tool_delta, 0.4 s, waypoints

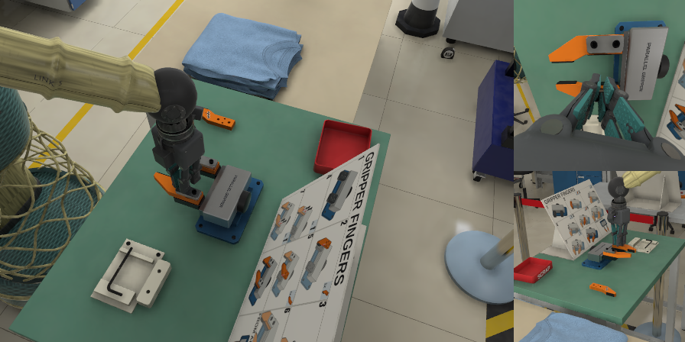R -130 686 479, -1 100 1, 78 1 -63, 9. Camera 787, 2 81 59, 100 -2 0

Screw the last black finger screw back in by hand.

R498505499498499534491
